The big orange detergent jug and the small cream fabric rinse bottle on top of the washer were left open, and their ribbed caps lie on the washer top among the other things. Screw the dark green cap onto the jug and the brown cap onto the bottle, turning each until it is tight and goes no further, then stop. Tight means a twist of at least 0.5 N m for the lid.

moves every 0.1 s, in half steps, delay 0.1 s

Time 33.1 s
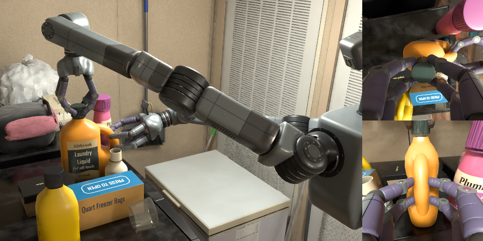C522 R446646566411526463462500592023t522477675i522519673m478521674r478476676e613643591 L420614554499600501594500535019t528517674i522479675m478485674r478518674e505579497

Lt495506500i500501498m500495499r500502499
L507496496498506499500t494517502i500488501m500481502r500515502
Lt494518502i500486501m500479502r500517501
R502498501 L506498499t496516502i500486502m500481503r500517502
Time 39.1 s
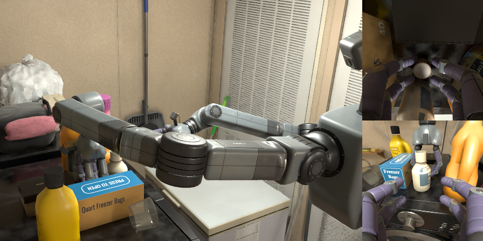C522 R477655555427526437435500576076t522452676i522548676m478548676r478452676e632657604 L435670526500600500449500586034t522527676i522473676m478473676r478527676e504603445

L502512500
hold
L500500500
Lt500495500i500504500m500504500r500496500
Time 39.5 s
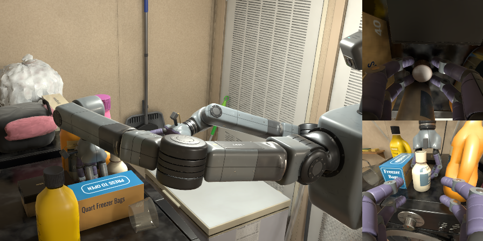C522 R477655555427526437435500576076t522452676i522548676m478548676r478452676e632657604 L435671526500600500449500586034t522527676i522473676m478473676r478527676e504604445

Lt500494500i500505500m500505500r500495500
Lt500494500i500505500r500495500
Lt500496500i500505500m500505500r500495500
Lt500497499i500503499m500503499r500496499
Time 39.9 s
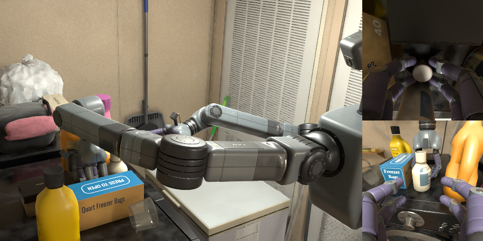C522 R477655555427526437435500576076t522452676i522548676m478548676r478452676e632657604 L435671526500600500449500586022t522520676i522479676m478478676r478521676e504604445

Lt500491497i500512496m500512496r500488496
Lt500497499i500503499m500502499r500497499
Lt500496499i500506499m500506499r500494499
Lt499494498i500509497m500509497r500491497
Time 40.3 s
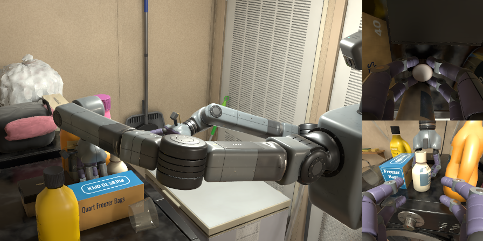C522 R477655555427526437435500576076t522452676i522548676m478548676r478452676e632657604 L435671526500600500449500586015t523517675i522482675m478482675r478517675e504604445

Li500508497m500508497r500491497
Lt500497499i500505498m500505498r500494498
Lt500499499i500502499m500503499r500497498
Li500501500m500501500r500498499
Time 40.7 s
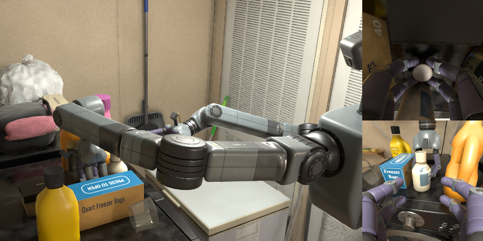C522 R477655555427526437435500576076t522452676i522548676m478548676r478452676e632657604 L435671526500600500449500586014t523516675i522483675m478482675r478517675e504604445

L502498501t499500500i500499500m500500501r500499500
L505498503t499498499i500502499m500502499r500497499
Lt500497499i500505498m500505498r500495498
Li500505499
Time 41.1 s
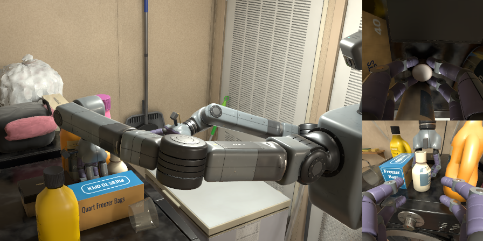C522 R477655555427526437435500576076t522452676i522548676m478548676r478452676e632657604 L435671526500600500449500586015t522516675i522482675m478482675r478517675e504603445

L500498500i500505498m500506498r500495498
Lt500496499i500506498r500494498
Re501492506 Lt499497499i500505498r500495498
Re502476516 Li500504499
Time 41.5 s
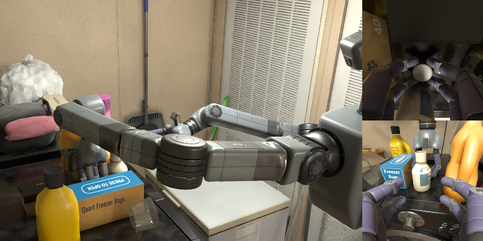C522 R477655555427526437435500576076t522452676i522548676m478548676r478452676e633656605 L435671526500600500449500586013t523516675i522483674m478482675r478517675e504603445

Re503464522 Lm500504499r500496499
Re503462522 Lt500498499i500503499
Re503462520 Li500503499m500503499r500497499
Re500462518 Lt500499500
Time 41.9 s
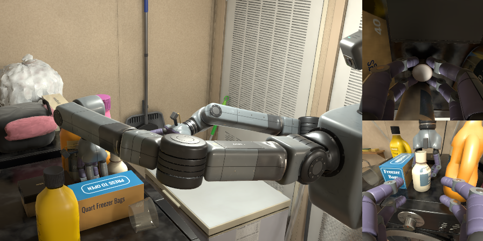C522 R477655555427526437435500576076t522452676i522548676m478548676r478452676e633648609 L435671526500600500449500586014t522516675i522483675m478482675r478517675e504603445

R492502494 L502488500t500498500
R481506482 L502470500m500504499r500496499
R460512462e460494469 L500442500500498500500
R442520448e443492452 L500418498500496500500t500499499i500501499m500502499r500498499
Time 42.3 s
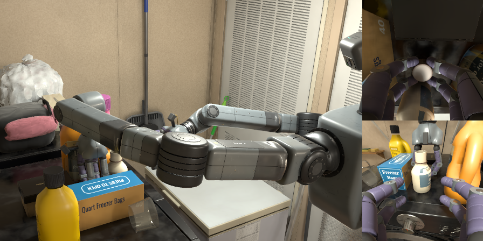C522 R473656551427526437434500576076t522452676i522548676m478548676r478452676e628645607 L436664526500600500449500586014t523516676i522483675m478483675r478517675e505601446

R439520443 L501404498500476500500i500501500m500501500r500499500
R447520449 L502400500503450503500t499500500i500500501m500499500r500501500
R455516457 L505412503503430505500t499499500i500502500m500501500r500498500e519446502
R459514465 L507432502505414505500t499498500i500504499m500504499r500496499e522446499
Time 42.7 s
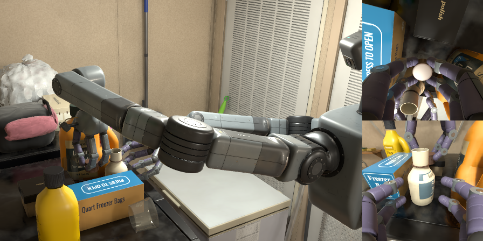C522 R461660540427526437435500576076t522452676i522548676m478543676r478452676e617645595 L436643526497600501423497563016t522517676i522481676m478482675r478518675e508590447

R462514470m500506501 L505450503508406506500t500498499m500503499r500497499e519460495
R463514476t500501500i500499500m500502501r500501500 L499462504508404506500i500502499m500502499r500499499e517472494
R472512484t500509500i500491500m500496501r500509500 L497468503509404504500t500499500i500501500m500501500
R484508494t500512500i500488500m500501500r500512500 L501470504511404502500t499500500i500500499m500499500r500501500
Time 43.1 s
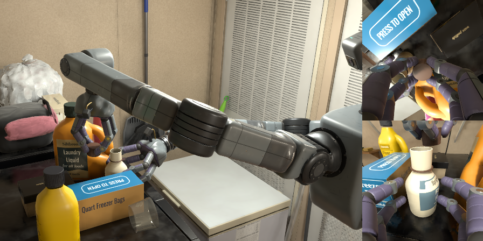C522 R455662534426526438435500576072t522454676i522546676m478539676r478454676e611644587 L437633527490599503401490495016t522517675i522482675m478482675r478518675e512582445

Rt500503500i500488500m500502500r500507500 L510472508513406501500t500499499i500502499m500501499r500498499
Rt500508498i500491498m500484496r500512498 L518474514513408501500t500499499i500502499r500499500
Rt500518495i500476493m500467490r500526493 L525480519512410499500t500498499i500503499m500503499r500497499
R499504502t499528492i500465488m500457485r500538488 L535490527511412495500t500495499i500507498m500507498r500493498
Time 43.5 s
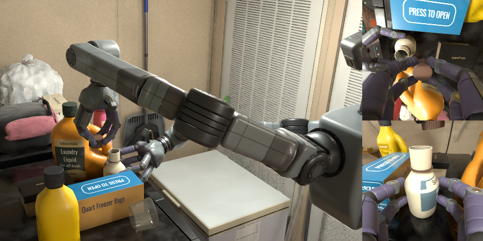C522 R454663534427526437435500576062t523458676i522539676m478538675r478458676e610644586 L441627529487599504429494430016t522517675i522482675m478482675r478518675e516576445

Ri500466489m500459486 L538498530509422494500t500492497i500511496m500510496r500490496
L532502523505442495500t500493498i500510497m500509497r500491497
Rt500525493i500468490m500461486 L522502515503464497500t500495498i500507497m500507498r500493498
L510500508504484499500t499497499i500506498m500505499r500495499
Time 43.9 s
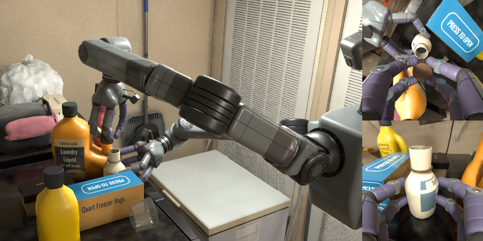C522 R454663534427526437435500576059t522459675i522538675m478537675r478459675e610644586 L448627534488599503467499406013t523516675i522483675m478483674r478516675e518571447

Lt499498499i500504499m500503499r500496499
Li500503499r500497499
Lt500498499i500502499m500502499r500498499
L502504500t500499500
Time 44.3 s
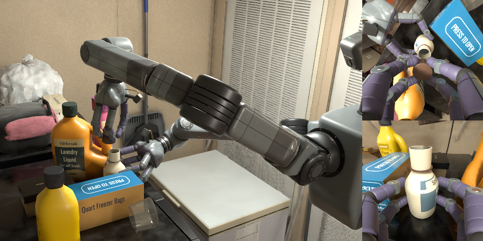C522 R454663534427526437435500576059t523459675i522538675m478537675r478459675e610644586 L448627535488599504469500405015t522517675i522482675m478482675r478517675e518571446

L511510495t500498499i500503499
L519516491t500497499i500505499m500504499r500496499
L524520488
L523524486m500505499r500495499
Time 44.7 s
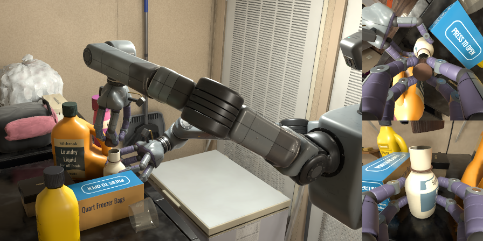C522 R454663534427526437435500576059t523459675i522538675m478537675r478459675e610644586 L452631533488599504468500405015t523517675i522483675m478482675r478517675e520572443

L513522493m500504499r500496499
L504518499500496498500i500504498m500503499r500497499
L497512503500488498500t500498500i500503499m500502499r500498499
L495506503501478498500i500502499m500501499e497502503
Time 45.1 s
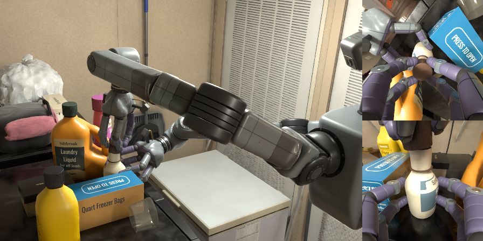C522 R454663534427526437435500576059t523459675i522538675m478537675r478459675e610644586 L453635532488599504473500404015t523517675i522483675m478483675r478517675e520573441

L494502501504470499500t500499500m500501500r500499500
L492502502504466499500i500501500m500500501
L494502501503464495500t499500500i500501500r500501500
L494504501502464491500i500499500m500499500
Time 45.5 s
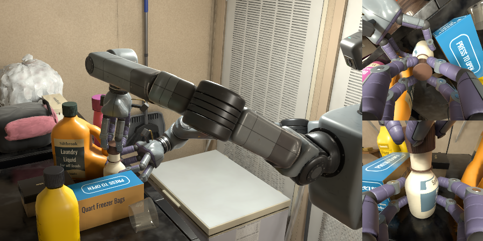C522 R454663534427526437435500576059t523459675i522538675m478537675r478459675e610644586 L452635532490599503498503400016t523517676i522482675m478482676r478518676e519572443

L495504503500462490500t499501500
L497504503500462490500
L498506500500462490500
L498506500498468490500t500498499i500503499m500503499r500497499
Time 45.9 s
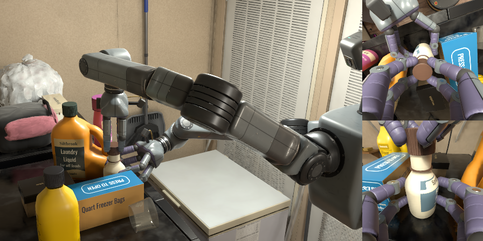C522 R454663534427526437435500576059t523459675i522538675m478537675r478459675e610644586 L452636532497600501527502404018t522518676i522481675m478481675r478519675e518570448

L498502500499482494500t500496498i500506498m500506498r500494498
Lt500495498i500507498m500507498r500493498
Lm500507498
L502500500i500506498
